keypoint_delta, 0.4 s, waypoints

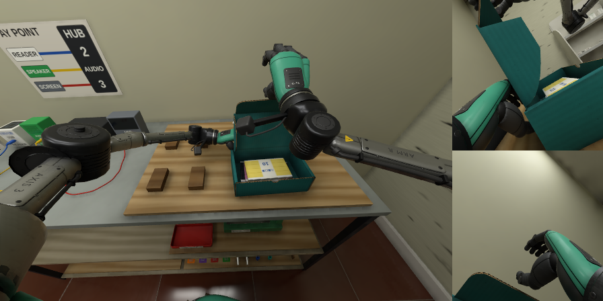R 100 114 409, -6 34 94, -2 -94 34, 48, tips 15 15 124, 21 78 126, 4 78 125, -12 79 122, -27 80 109. L 79 390 438, 71 70 -12, -70 71 -3, 44, tips 15 -17 125, 21 -76 125, 4 -76 126, -13 -76 122, -28 -79 109. Base. Head 13 32. Camera 1271, -2 66 75, 100 4 0

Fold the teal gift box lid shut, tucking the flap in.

R504532478497484510498490500t500500500i500500500m499500500r500500500 L500500500497503500504497500t500500500i500500500r500500500l500500500
